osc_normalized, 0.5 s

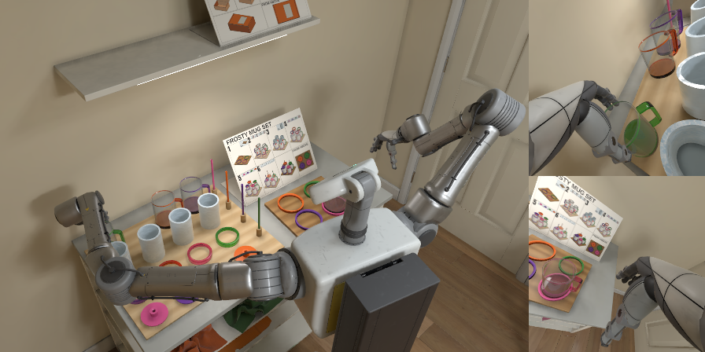R 489 -463 270, 0 0 -100, 100 0 0, 104, tips 9 -10 133, 25 112 135, 7 113 135, -11 113 131. L 694 604 132, 1 0 -100, -91 42 -1, 86, tips 10 1 134, 26 -101 135, 7 -102 135, -11 -43 71. Base. Camera -547 536 1320, 69 -33 -64, -42 -91 1

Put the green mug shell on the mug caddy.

[0.000, 0.000, 0.000, 0.000, 0.000, 0.000, -1.00, 0.000, 0.000, 0.000, 0.000, 0.000, 0.000, 0.000, 0.000, 0.000, 0.000, 0.000, 0.000, 0.000, 0.000, 0.000, 0.000, 0.000, 0.000, -0.30, 0.005, -0.179, -0.006, -0.005, 0.093, 0.008, 0.000, 0.086, -0.006, 0.000, -0.003, -0.031, 0.000, 0.000, 0.000]
